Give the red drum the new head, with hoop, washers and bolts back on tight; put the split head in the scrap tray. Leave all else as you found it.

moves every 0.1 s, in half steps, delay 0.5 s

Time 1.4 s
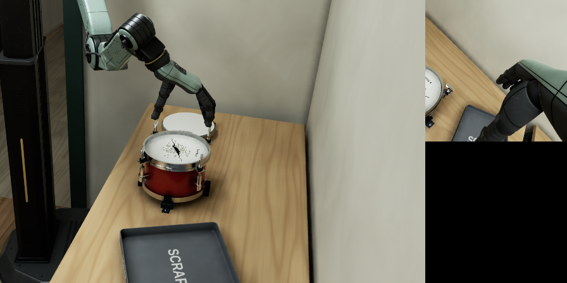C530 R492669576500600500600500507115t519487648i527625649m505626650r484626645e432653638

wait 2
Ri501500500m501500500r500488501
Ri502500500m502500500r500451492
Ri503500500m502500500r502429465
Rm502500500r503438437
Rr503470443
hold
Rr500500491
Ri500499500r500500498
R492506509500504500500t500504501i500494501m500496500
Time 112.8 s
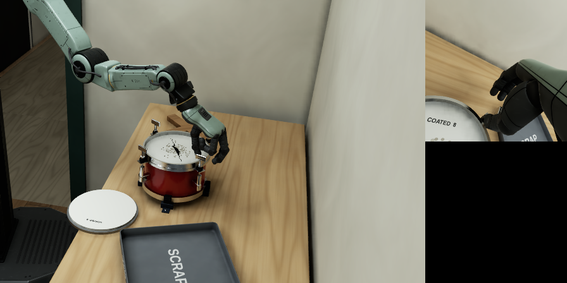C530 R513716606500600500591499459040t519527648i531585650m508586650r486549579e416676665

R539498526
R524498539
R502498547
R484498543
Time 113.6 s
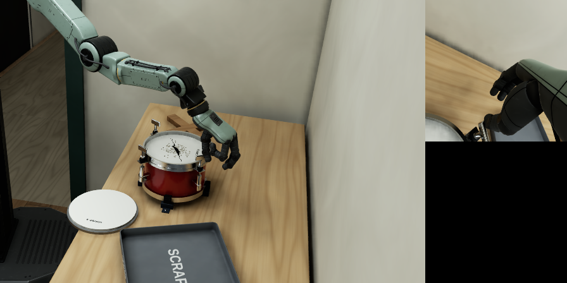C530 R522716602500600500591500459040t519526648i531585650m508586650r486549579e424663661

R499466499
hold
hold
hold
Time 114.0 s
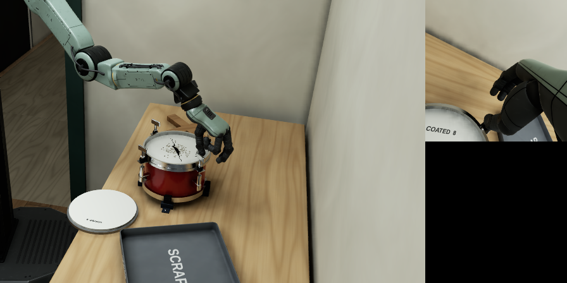C530 R516715608500600500591500459040t519526648i531585650m508586650r486549579e418674666

R505498518
R511498538
R515500559
R517500572
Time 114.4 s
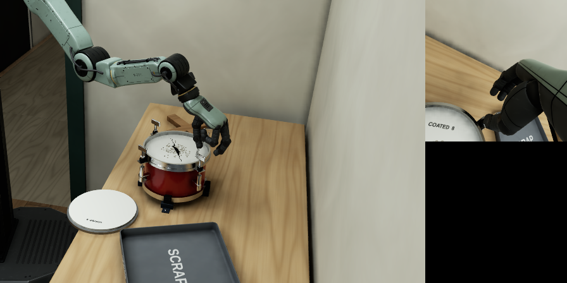C530 R515709608500600500591500459040t519526648i531585650m508586650r486549579e418674665

R519500579
R520500583
R522500584
R520500586
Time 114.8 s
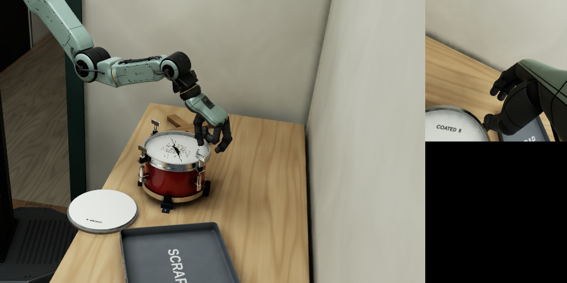C530 R516709613500600500591500459040t519526648i531585650m508586650r486549579e418675667

R520500586
R520500583
R516512565
R511524541
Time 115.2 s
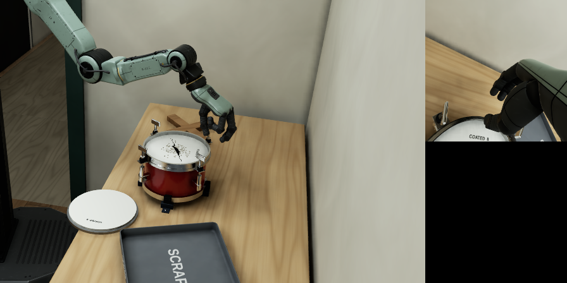C530 R520709631500600500591500459040t519526648i531585650m508586650r486549579e419680676

R506530517
R503530497
R501518484
R502506477
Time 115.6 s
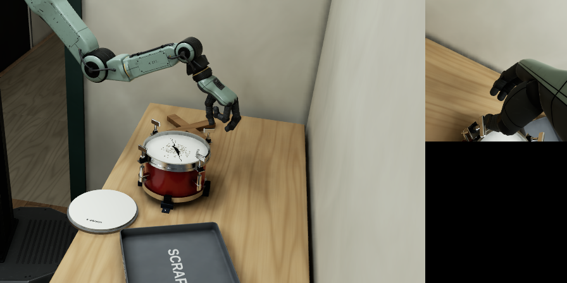C530 R525709649500600500591500459040t519526648i531585650m508586650r486549579e420683686

R505500474
R504500473
R502498474
R501500476t497502500
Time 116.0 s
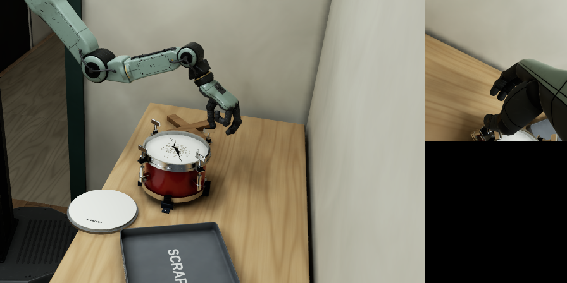C530 R526716652500600500591500459040t519526648i531585650m508586650r486549579e420684689

R498500482t495502500
Rt494501500
Rt494500500
R499500499t495499500
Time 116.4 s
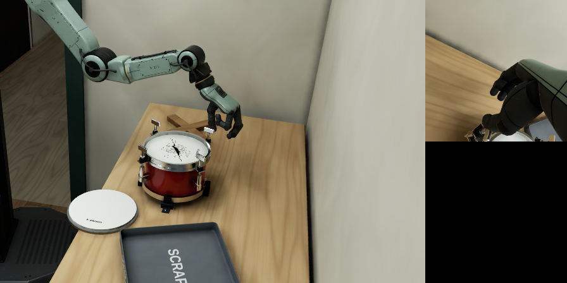C530 R527716647500600500591500459042t522525649i531585650m508586650r486549579e421682686

hold
Rt496498500
R499500499t496497500
R500494503
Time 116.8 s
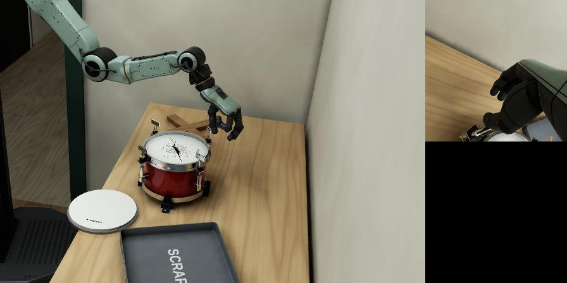C530 R527716645500600500591500459038t521528649i531585650m508586650r486549579e421681685

R502484510t497496500
R500472508
R494466500t500497501
R473476488t502500500
